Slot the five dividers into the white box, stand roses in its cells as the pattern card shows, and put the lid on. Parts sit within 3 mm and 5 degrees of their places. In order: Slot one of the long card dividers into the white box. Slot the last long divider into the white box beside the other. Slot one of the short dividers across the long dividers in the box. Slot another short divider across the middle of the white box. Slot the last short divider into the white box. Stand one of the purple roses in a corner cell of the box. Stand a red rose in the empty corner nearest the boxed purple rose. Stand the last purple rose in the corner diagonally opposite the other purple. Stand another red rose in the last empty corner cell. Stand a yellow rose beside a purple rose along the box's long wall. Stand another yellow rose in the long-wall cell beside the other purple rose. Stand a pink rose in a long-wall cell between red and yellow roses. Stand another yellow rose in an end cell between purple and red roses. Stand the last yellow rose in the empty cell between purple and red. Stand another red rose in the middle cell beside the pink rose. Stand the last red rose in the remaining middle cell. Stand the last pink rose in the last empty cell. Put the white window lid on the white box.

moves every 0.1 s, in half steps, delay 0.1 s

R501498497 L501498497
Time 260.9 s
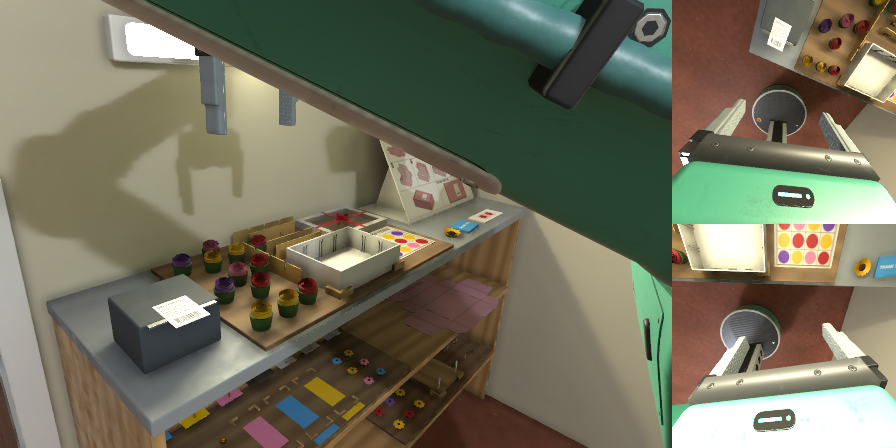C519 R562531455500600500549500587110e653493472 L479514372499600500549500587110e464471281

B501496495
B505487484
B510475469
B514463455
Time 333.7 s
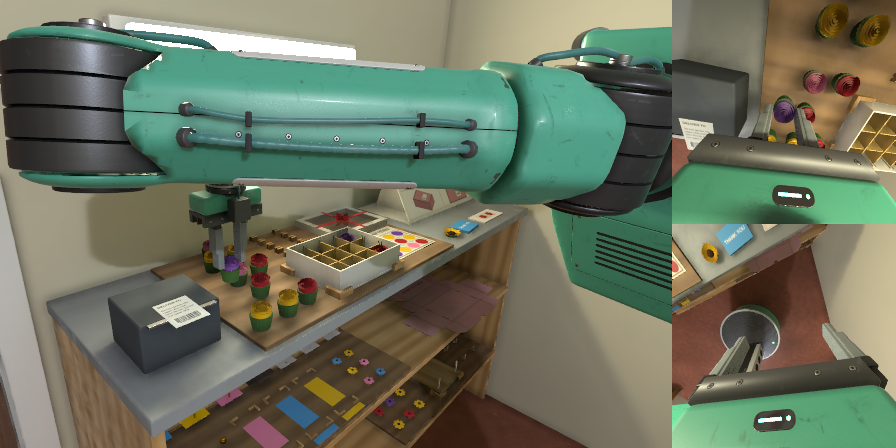C519 R644531509500600500582500558110e733493486 L460573417499600499566501575032e461505326

L598490533490500508500e491482573
L599498535491500506500e492484577
L600500533493500505500
L599498531491500506500
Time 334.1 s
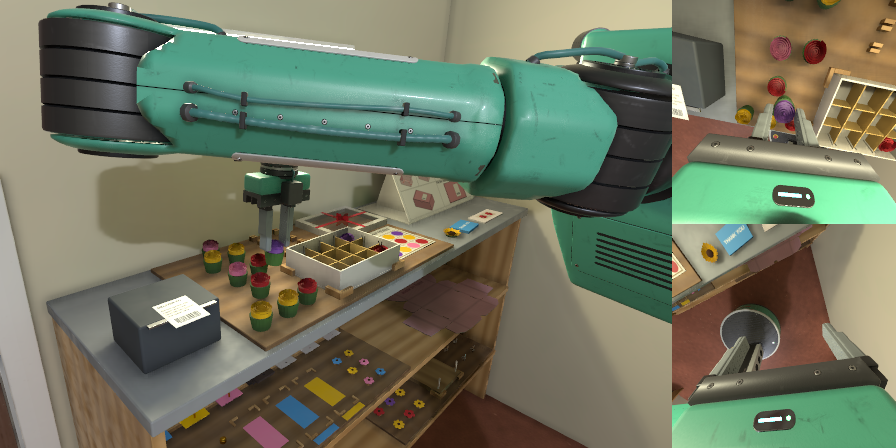C519 R644532509500600500582500558110e733494486 L482572425494600493566510575032e460502343

L597498532491500506500
L590500530493500505500
L567500522495500504500
L544498512
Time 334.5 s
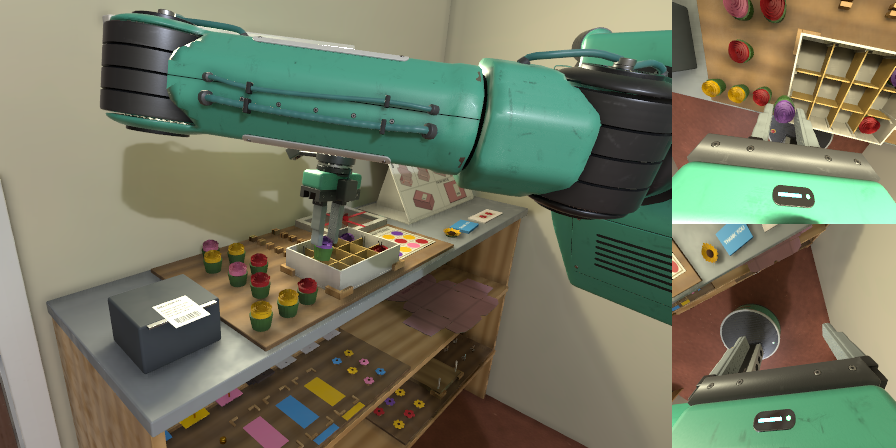C519 R644532509500600500582500558110e733494486 L503572433488598487565518574032e461501362

L521498504500500500500
hold
hold
hold
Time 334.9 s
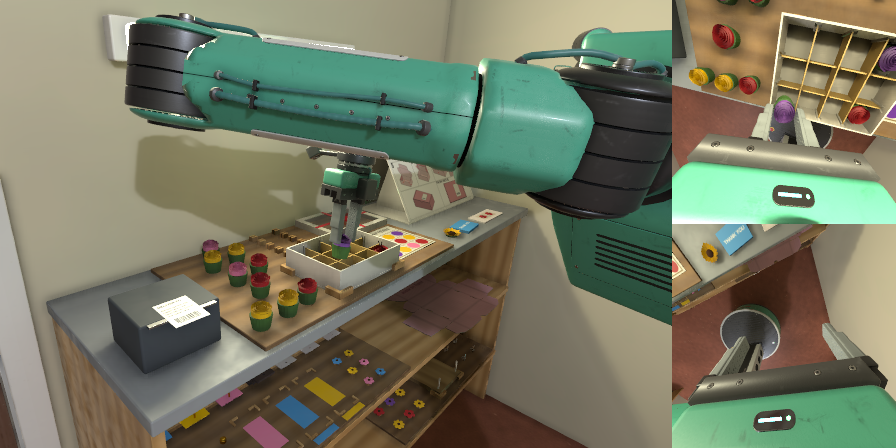C519 R644531509500600500582500558110e733494486 L506572433488598487565518574032e462501365

hold
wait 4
L498500496
hold
hold
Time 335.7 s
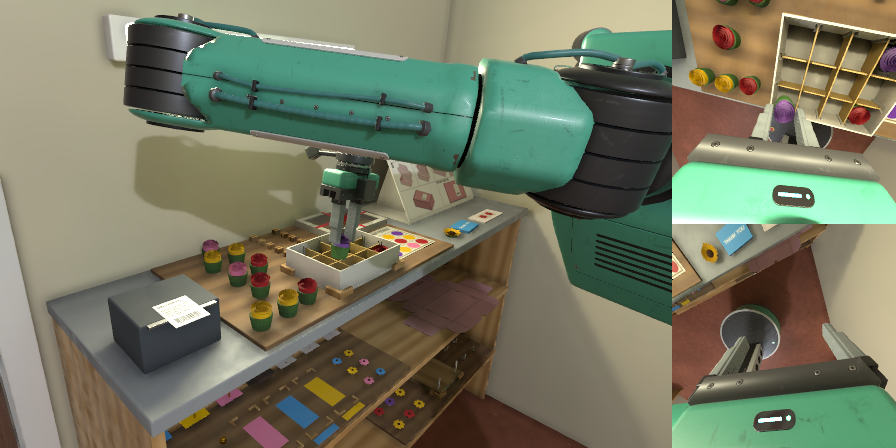C519 R644531509500600500582500558110e733494486 L506572433488598487565518574032e462501364

hold
L501512497
L500528496e500506506
L500540496
L501546497
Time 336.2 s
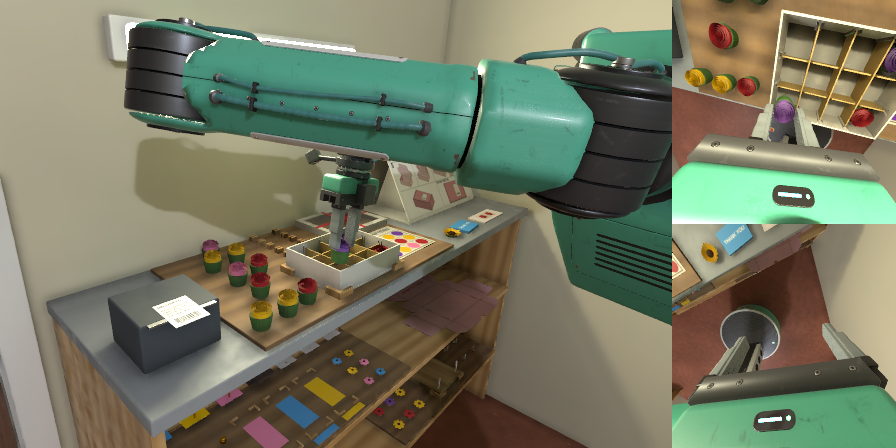C519 R644531509500600500582500558110e733493486 L506576433488598487565518574032e462502365

L502540499
L499524498
L499510498
hold
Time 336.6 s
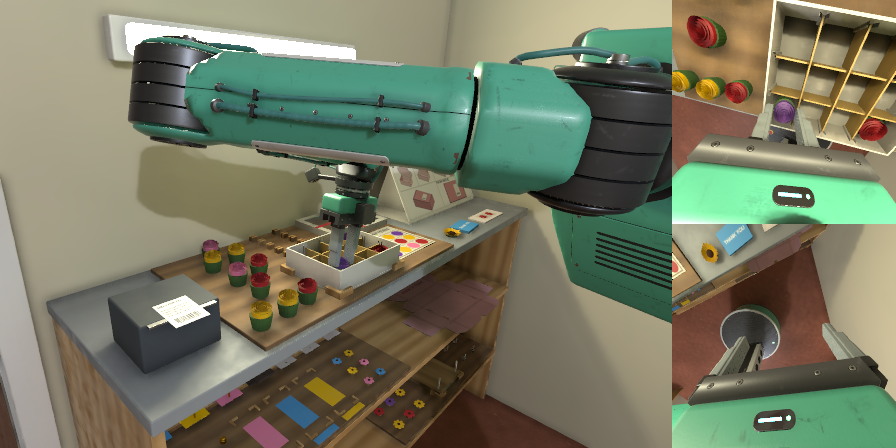C519 R644532509500600500582500558110e733493486 L506584433488598486565518574032e462506366

L501500497
hold
L501498497500500500505
hold
hold
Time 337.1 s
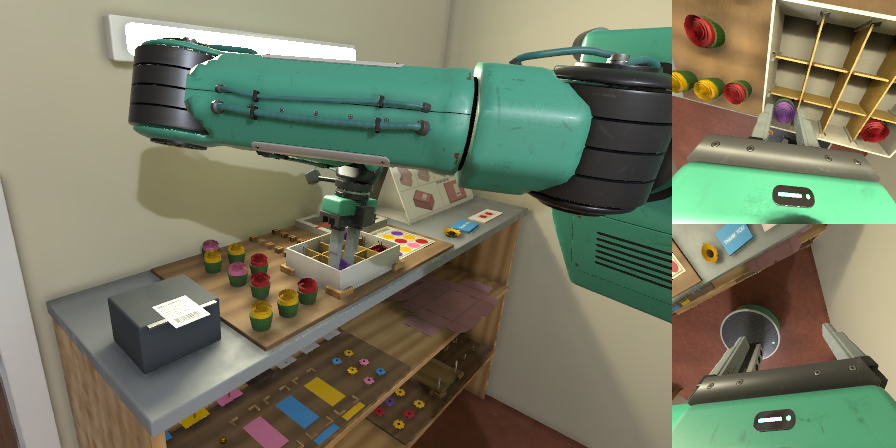C519 R644531509499600500582500558110e733493486 L506584433488598486565518574037e462506366

hold
L499498498
L499486498
L494474496
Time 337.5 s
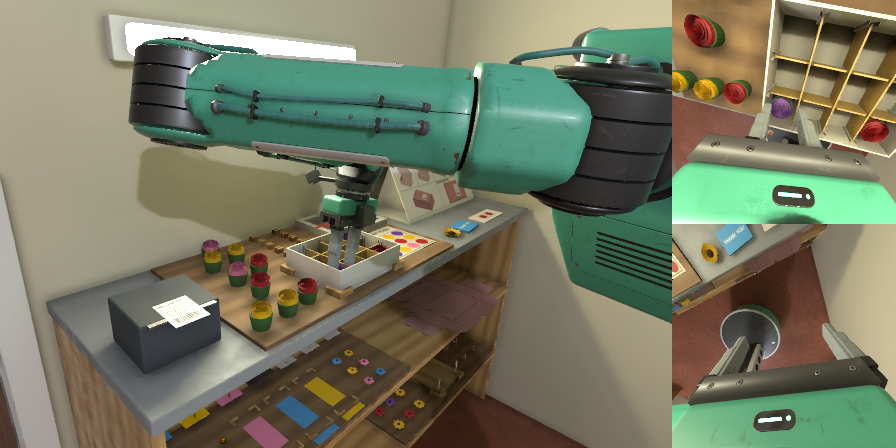C519 R644531509500600500582500558110e733493486 L506583433488598486565518574037e462505366

L477462490502500499500
L454460482505500496507
L432476476508500493500
L418498473510500492500
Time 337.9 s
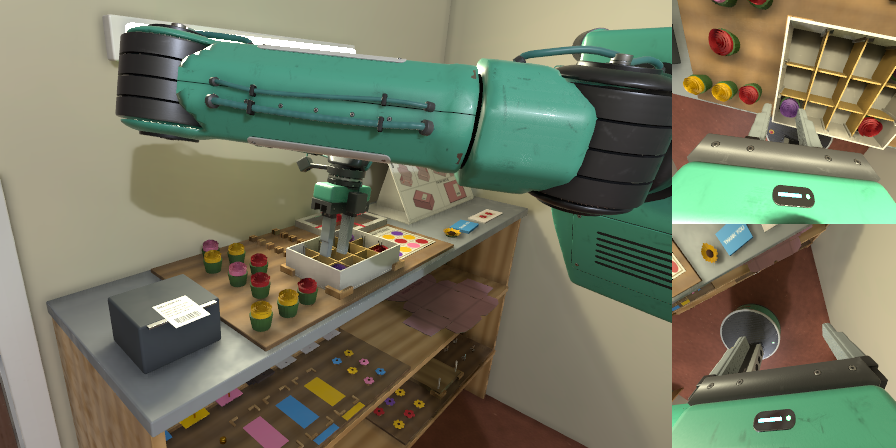C519 R644532509499600500582501558110e733493486 L497576430491599490565513574044e460503354

L413508471510500492500e497508419
L414508470510500494500e501506424
L420506472510500494500e504508429
L427506476509500494500
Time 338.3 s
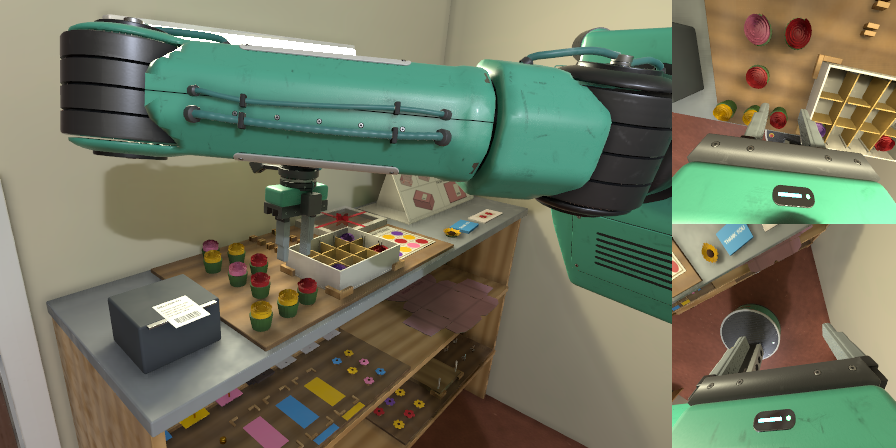C519 R644532509500600500582500558110e733494486 L478578424498600497566504575044e460505336

L447504481505500496500
L467504488503500497500
L485500495
L497498497
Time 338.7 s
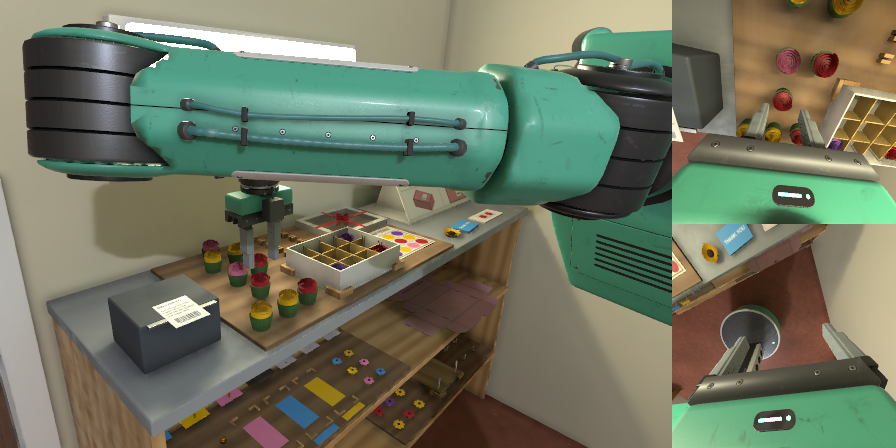C519 R644531509500600500582500558110e733494486 L469579421501600500566500575044e461506330

hold
hold
hold
L502508499
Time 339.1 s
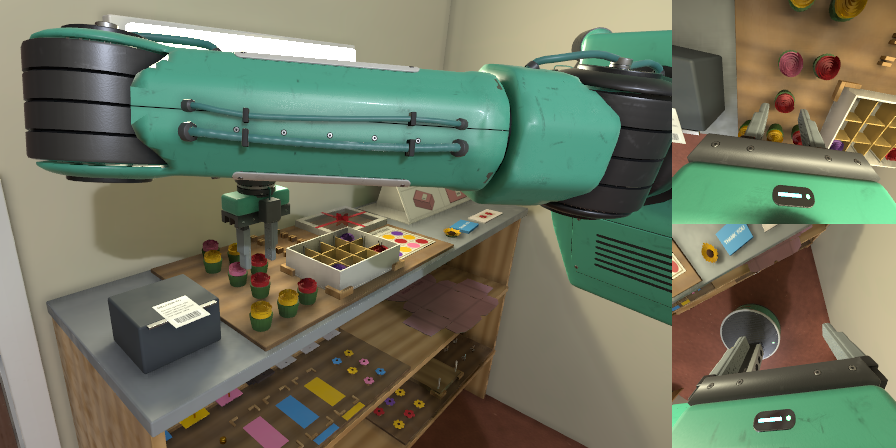C519 R644531509500600500582500558110e733494486 L469579421500600500566500575044e461506330

L504516498
L504526498
L504534498
L501530497
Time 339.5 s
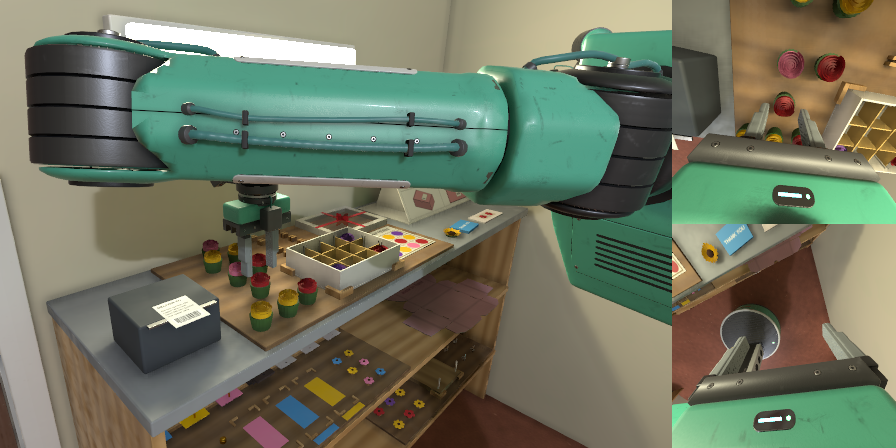C519 R644531509500600500582500558110e733494486 L470585421500600500566500575044e460508331

L499520498
L502508499
hold
L501498497
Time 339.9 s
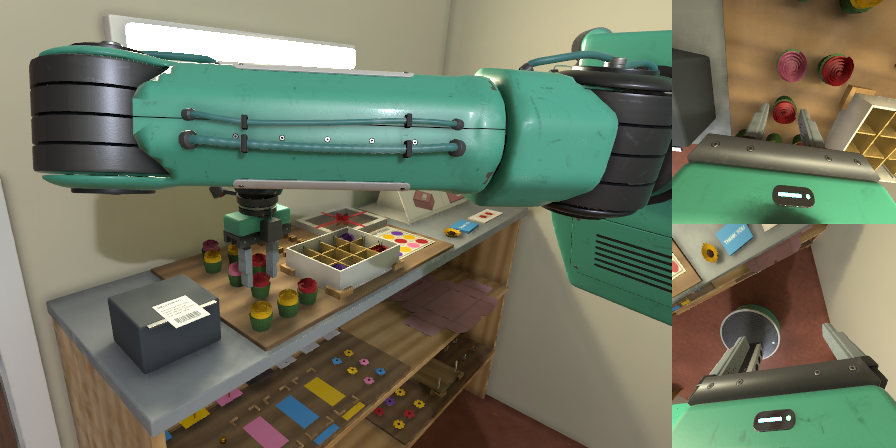C519 R644531509500600500582500558110e733494486 L470587421500600500566500575044e460509332

L499498498500500500489
hold
hold
hold
hold
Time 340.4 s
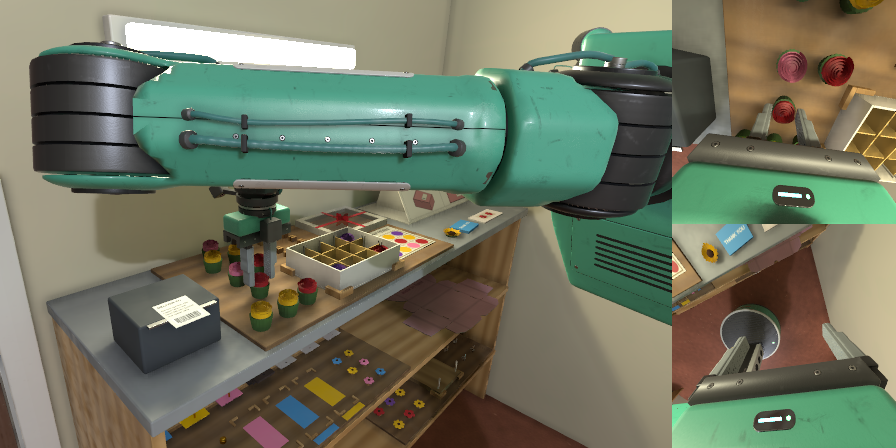C519 R644531509500600500582500558110e733494486 L470587421500600500566500575034e460509332

hold
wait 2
L502486499
L502470499
L506448504
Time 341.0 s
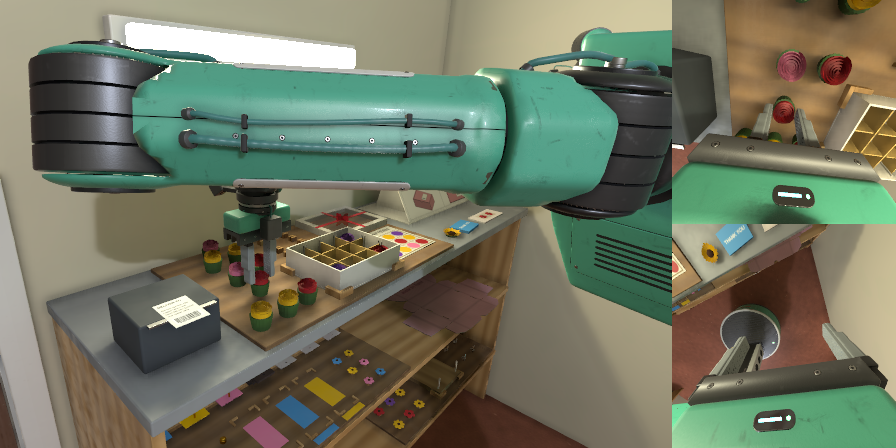C519 R644531509500600500582500558110e733494486 L470583421500600500566500575034e460508331

L512432513e499474509
L525440535495500504500
L539460558490500508500
L548482571489500511500
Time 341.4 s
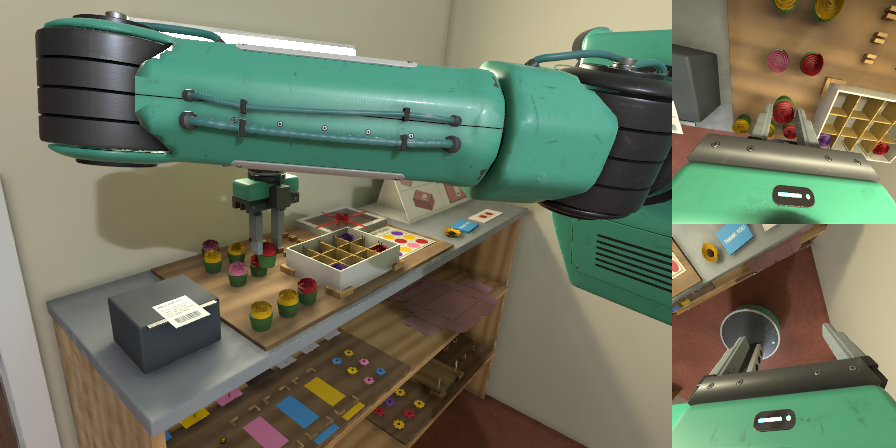C519 R644531509500600500582500558110e733494486 L475572429497600496566505575034e460503341

L551494572489500511500
L550498568489500509500
L545498562490500508500e515486600
L533500545494500507500
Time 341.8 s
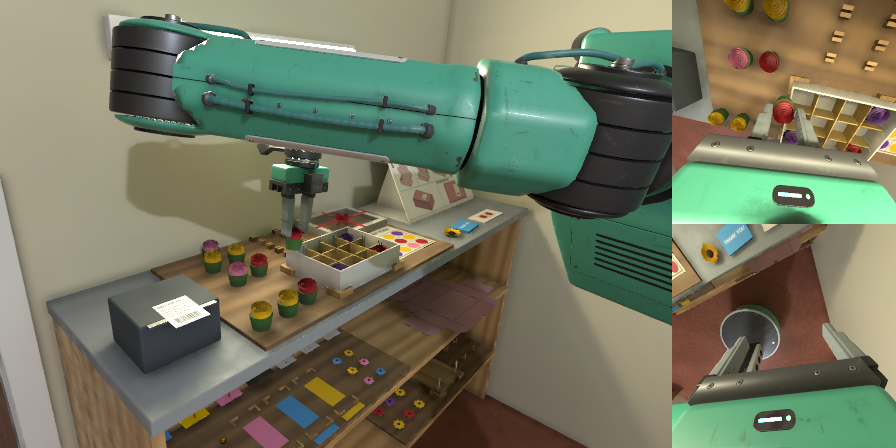C519 R644531509500600500582500558110e733494486 L486572445490599488565516574034e462501364

L520498527497500503500
L508498510
hold
hold
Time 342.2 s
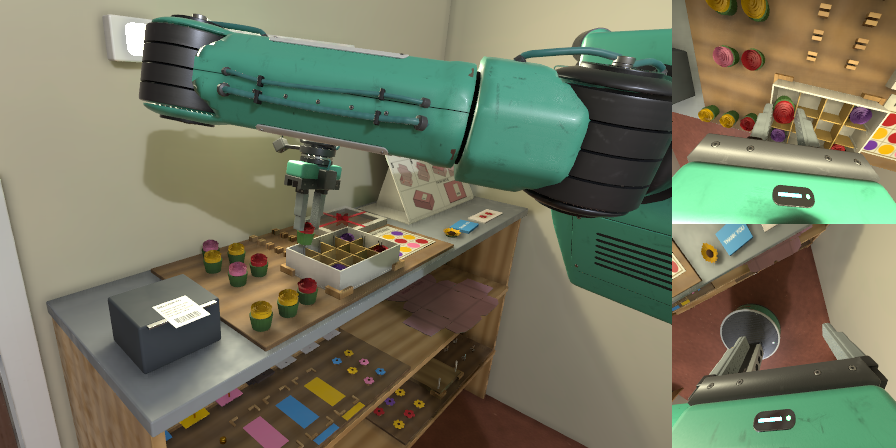C519 R644531509500600500582500558110e733494486 L488572449488598486565518574034e463500370

hold
hold
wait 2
L501512497
L501528497
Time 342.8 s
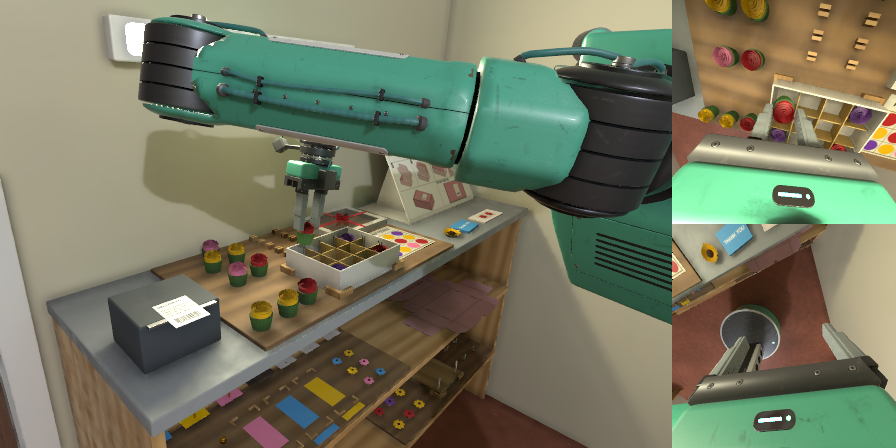C519 R644531509499600500582500558110e733494486 L488573449488598487565518574034e463501370

L501542497
L501548497
L499538498
L501524497
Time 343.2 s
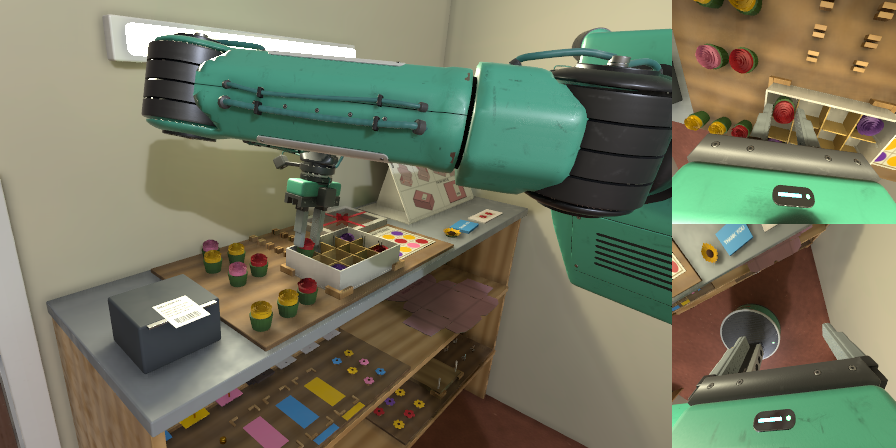C519 R644531509500600500582500558110e733494486 L488582449488598486565518574034e463505372

L502510499
hold
hold
hold
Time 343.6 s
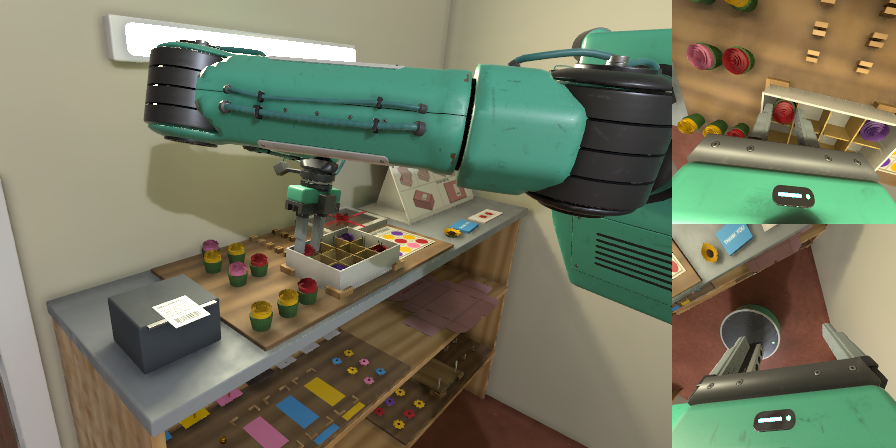C519 R644531509499600500582500558110e733494486 L489584449488598486565518574033e463506372

L498498496500500500504
hold
hold
hold
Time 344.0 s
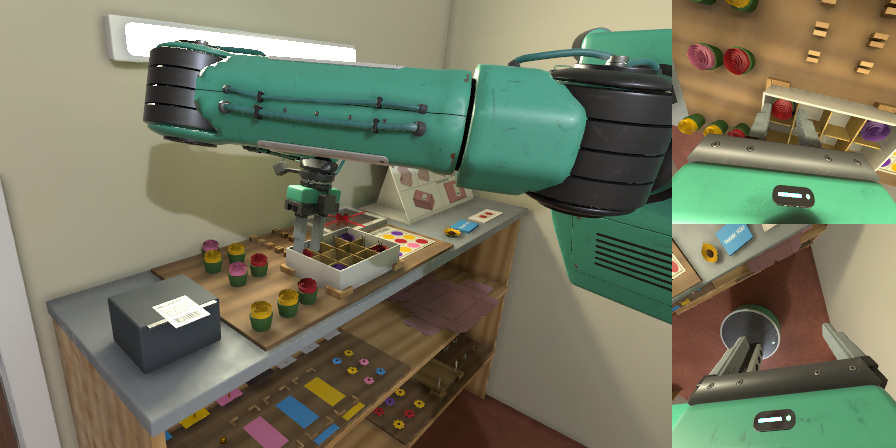C519 R644531509500600500582500558110e733494486 L488584449488598486565518574037e463506372

L499492498
L497476499
L477464496502500499500
L445460492505500496500
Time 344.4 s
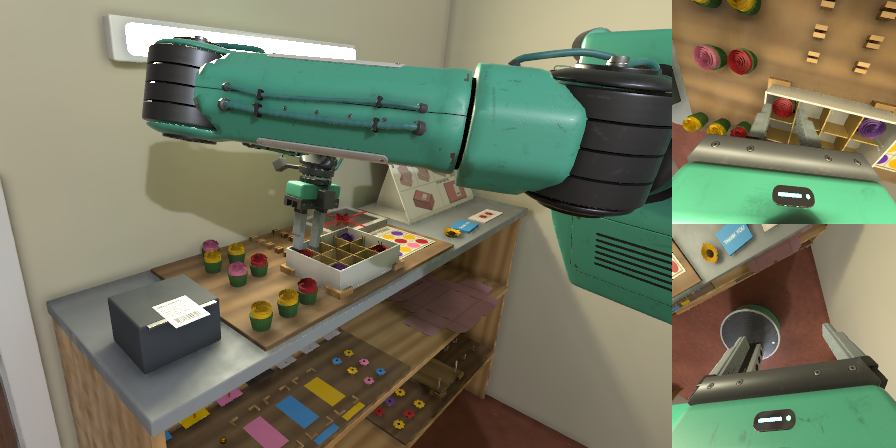C519 R644532509499600500582500558110e733494486 L486579449488598487565518574037e463504370

L417472488509500494507
L404492487508500493500e491502456
L400506487508500493500e493506462
L399508490510500494500e495510465
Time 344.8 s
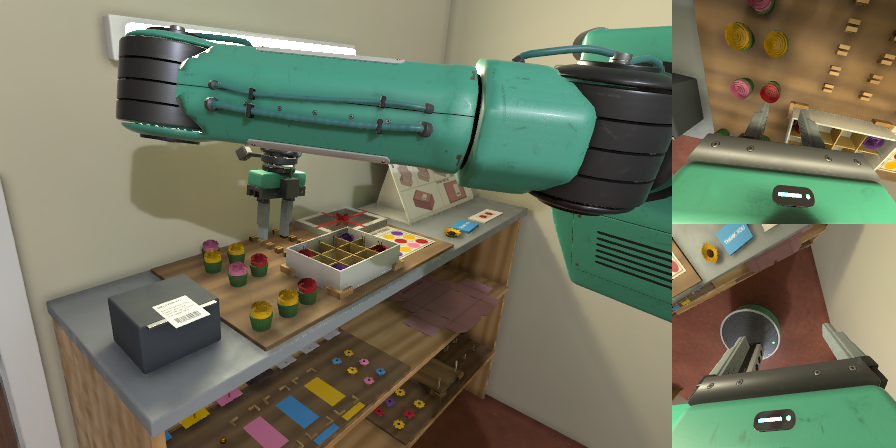C519 R644531509499600500582500558110e733493486 L466577446494600492566510575044e461504360

L400508489510500494500e496514474
L403504490509500494500
L420504489507500495500
L445504492505500496500
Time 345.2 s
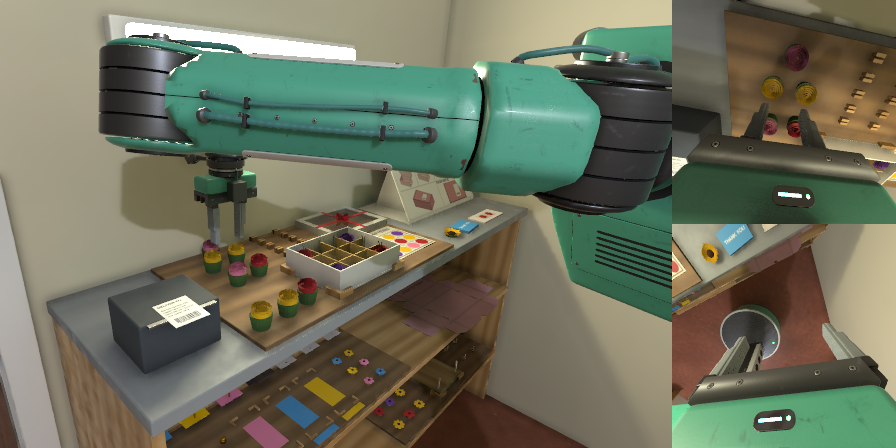C519 R644531509500600500582500558110e733493486 L446578444500600498566501575044e460507354

L468500496
hold
hold
hold
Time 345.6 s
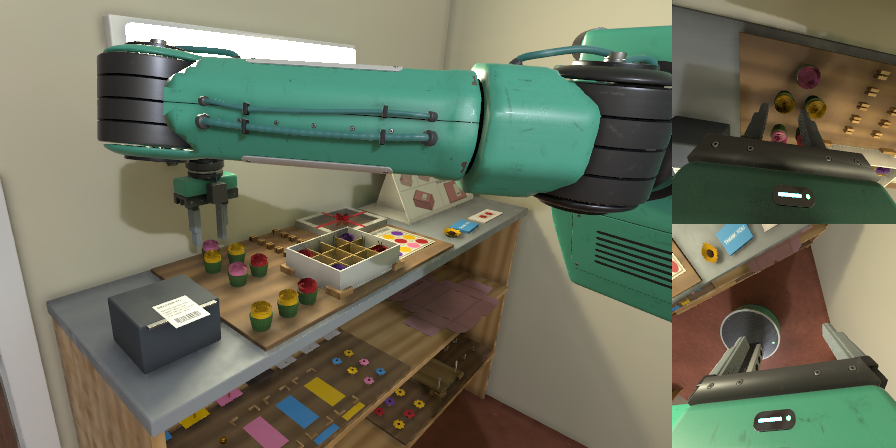C519 R644531509500600500582500558110e733493486 L441579444500600500566500575044e460507354

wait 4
L502498499
hold
L502498499
hold
hold
L501506497
L503516497
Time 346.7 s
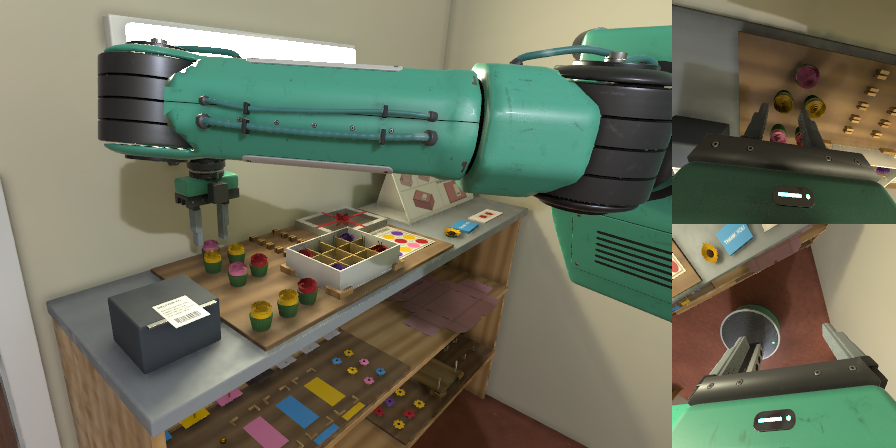C519 R644531509500600500582500558110e733493486 L442579444500600500566500575044e460507354

L503528497
L503534497
L501528497
L501520497
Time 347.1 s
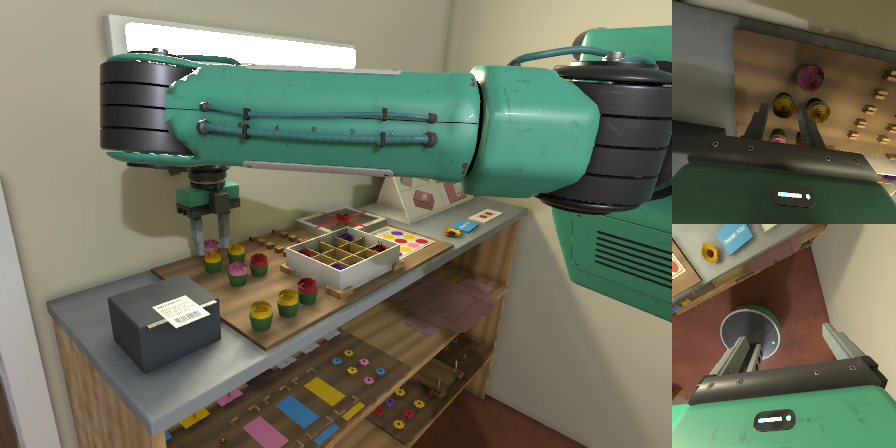C519 R644531509500600500582500558110e733493486 L442585444500600499566500575044e460510355

hold
L502500499
L500498500502500499489
hold
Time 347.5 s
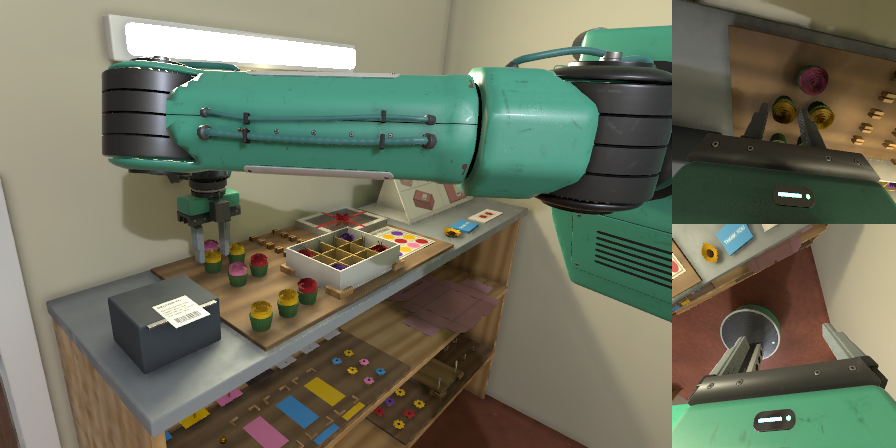C519 R644531509500600500582500558110e733493486 L442587444500600500566500575044e460511355

hold
L501498497501500502496
hold
hold
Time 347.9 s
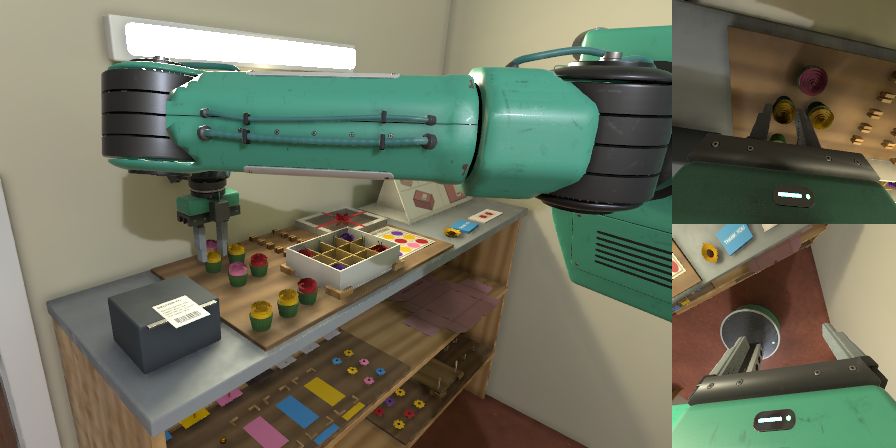C519 R644531509500600500582500558110e733493486 L442587444500600500566500575034e460511354

hold
hold
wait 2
L502484499
L502464499
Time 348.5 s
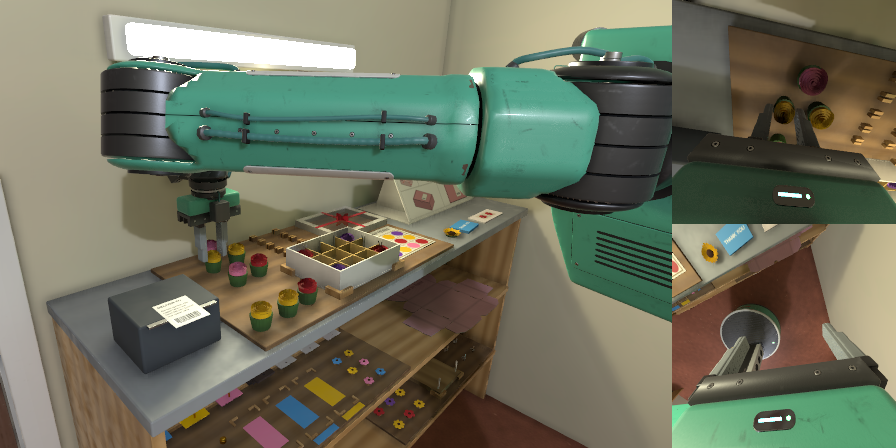C519 R644531509500600500582500558110e733493486 L442586444500600500566500575033e460510354

L512438504
L529424508e502464504
L559438517
L585466528
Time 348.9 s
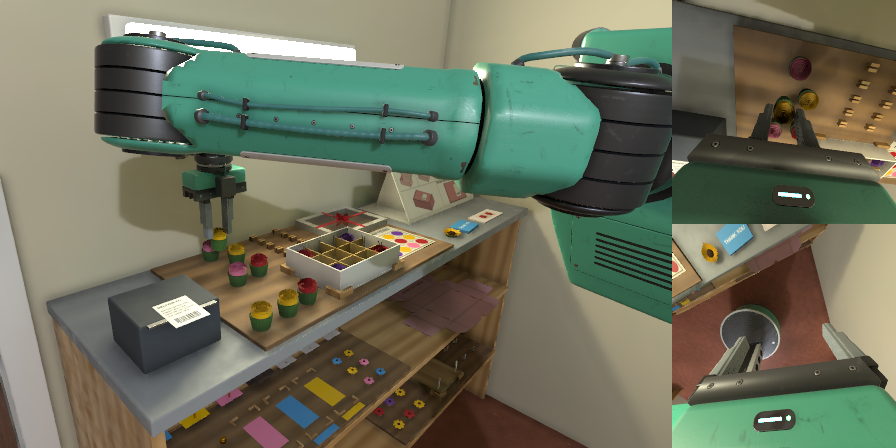C519 R644531509500600500582500558110e733494486 L452572447500600501566500575032e460504354

L597488532
L600496533
L600500533499500498500
L600500533
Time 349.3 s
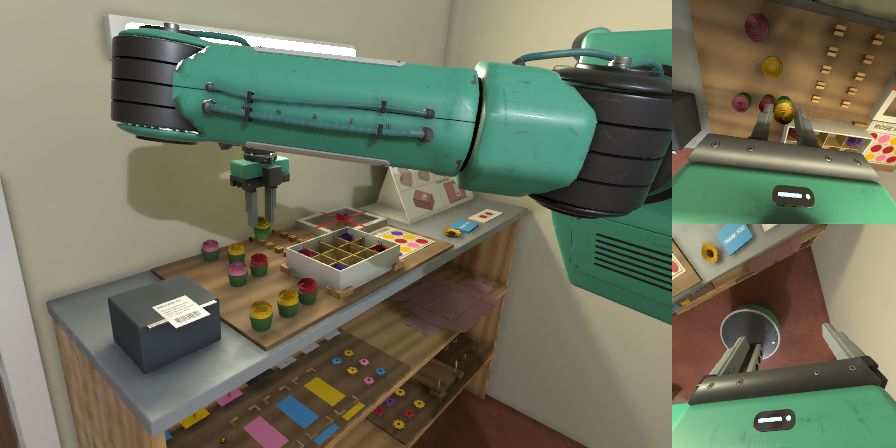C519 R644531509500600500582500558110e733494486 L474571455500600500566500575032e461503362

L600500533e511496554
L599500531e515490557
L596498530
L589498528
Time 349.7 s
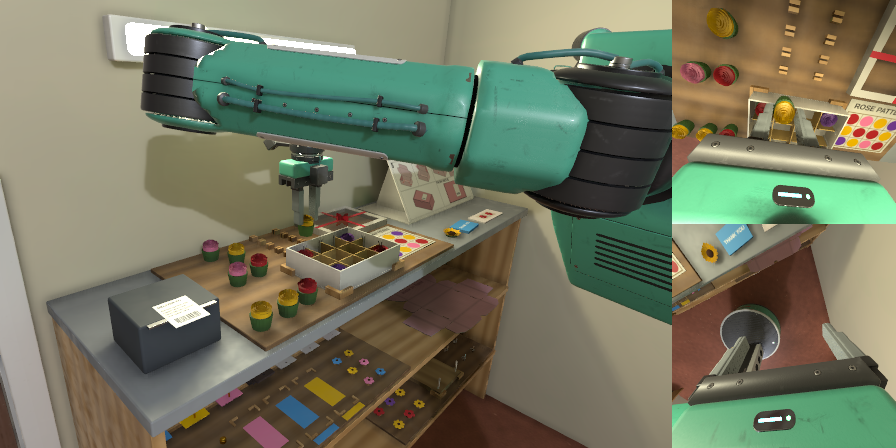C519 R644532509500600500582500558110e733494486 L493572461500600500566500575032e464502374

L567498522
L542500513
L519498505
hold
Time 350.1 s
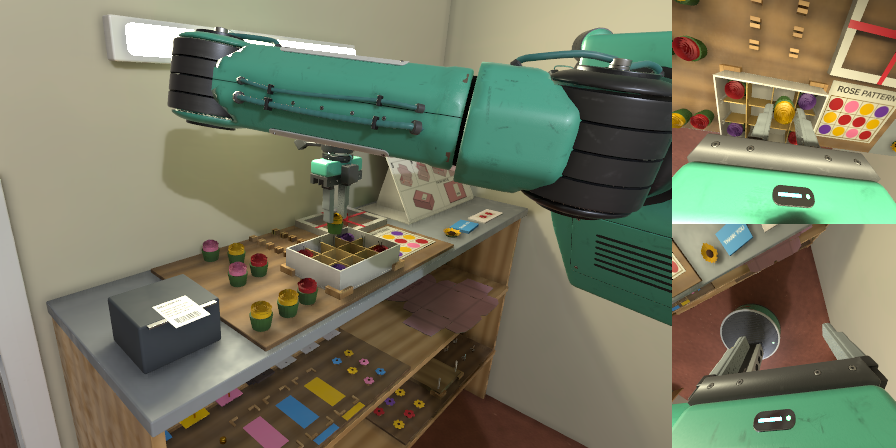C519 R644532509499600500582500558110e733494486 L503572465500600500566500575032e466502381

hold
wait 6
L498500496
hold
hold
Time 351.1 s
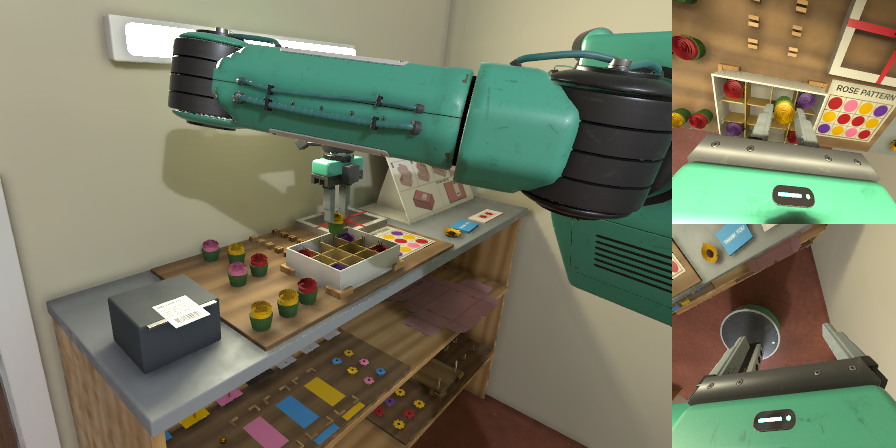C519 R644531509499600500582500558110e733494486 L503572465500600500566500575032e466502381

hold
L500512496
L500528496
L500544496
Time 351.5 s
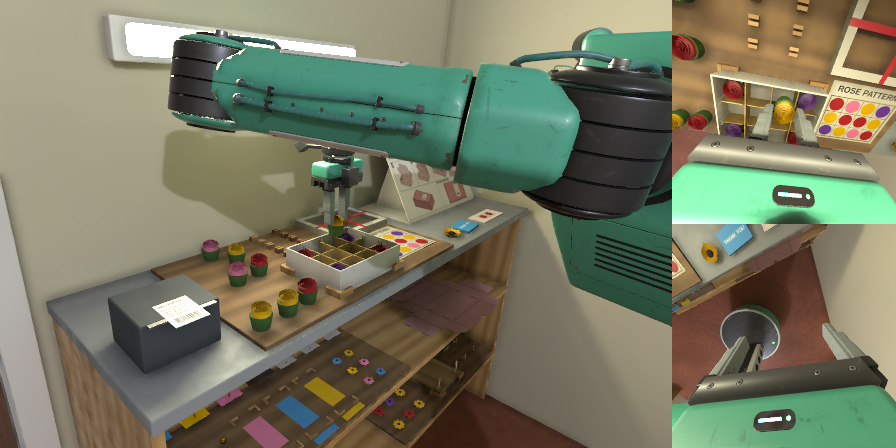C519 R644531509499600500582500558110e733494486 L503576465500600500566500575032e466504381

L499552498
L499542498
L501526497
L501512497
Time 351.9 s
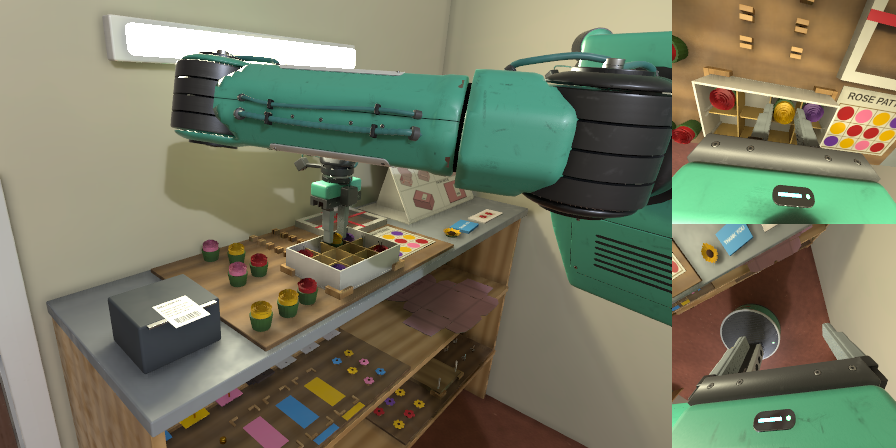C519 R644532509500600500582500558110e733494486 L503584465500600500566500575032e466508382

hold
hold
hold
L499498498500500500505
hold
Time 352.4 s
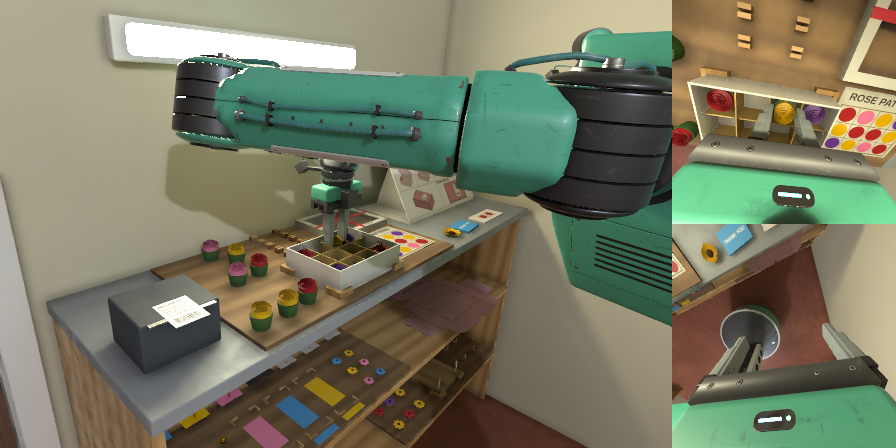C519 R644531509499600500582500558110e733494486 L503585465500600500566500575036e466509382

L498500496
hold
L500490496
L499476492
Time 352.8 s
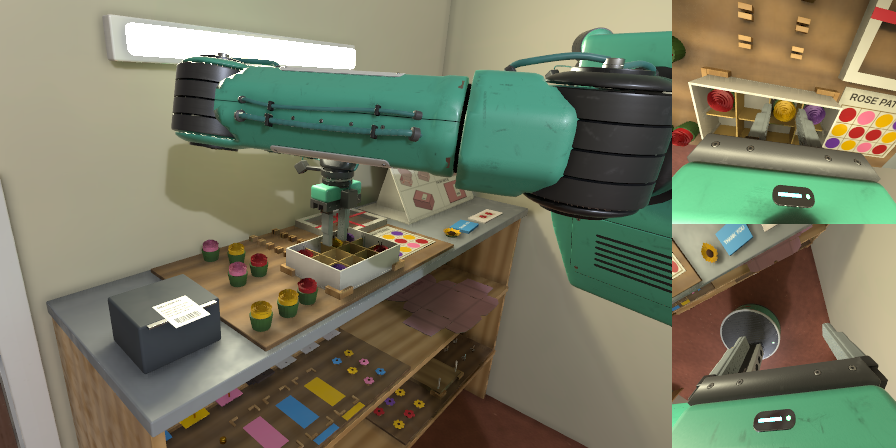C519 R644532509500600500582500558110e733494486 L503584465500600500566500575037e466508382

L488466470
L475468439e480478441
L464476413500500500507
L460490402
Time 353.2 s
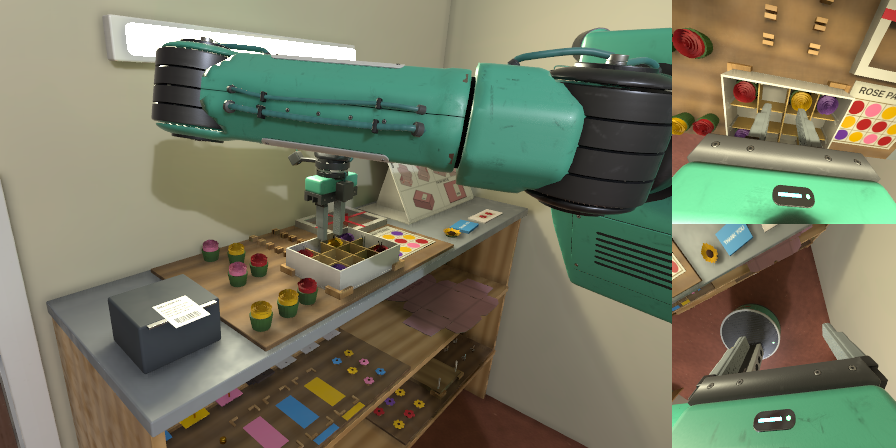C519 R644531509499600500582500558110e733493486 L497578450500600500566500575037e462504369

L459500400
L457500401
L459500400
L459500400
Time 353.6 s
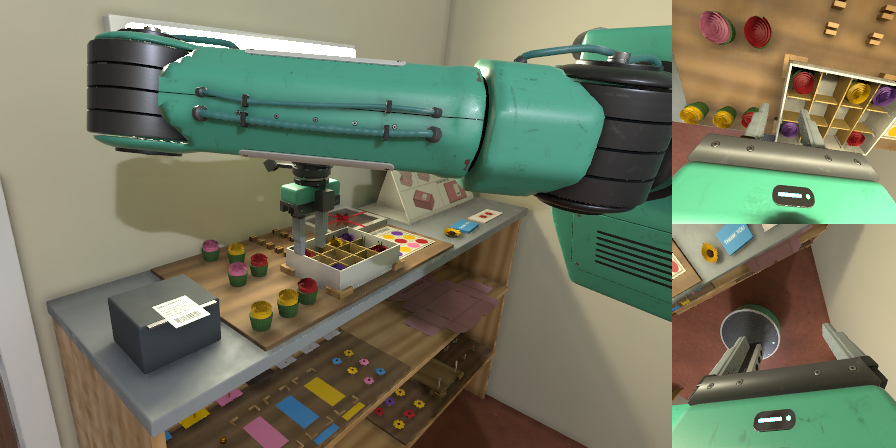C519 R644531509499600500582500558110e733493486 L489578431500600500566500575044e459505345

L458500398500500500500
L459502400
L460502402
L461500404
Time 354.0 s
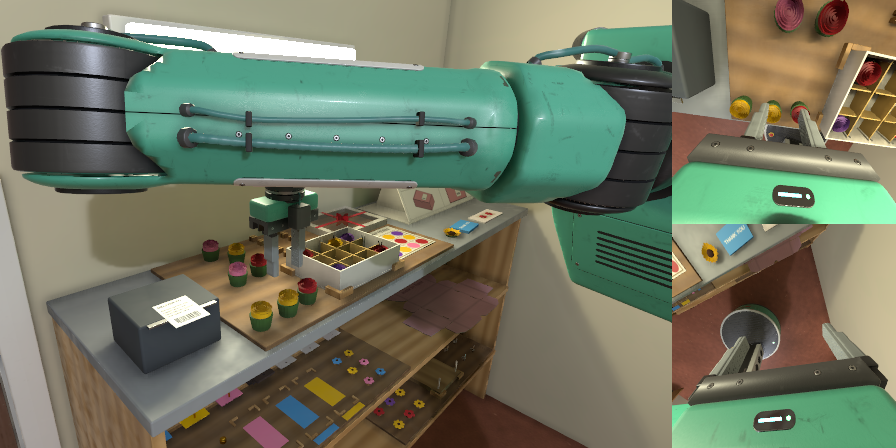C519 R644531509499600500582500558110e733493486 L480579409500600500566500575044e463508319

L467500420
L479500444
L489500468
hold
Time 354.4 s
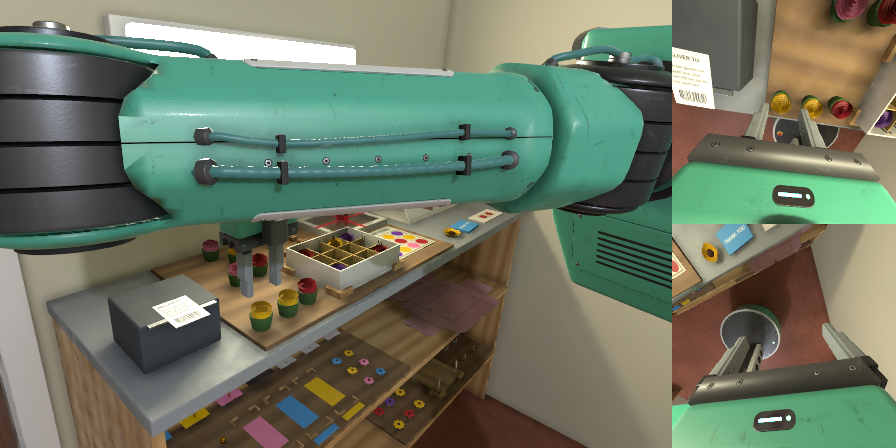C519 R644531509500600500582500558110e733493486 L474579396500600500566500575044e468509304

L499498498
hold
hold
hold
hold
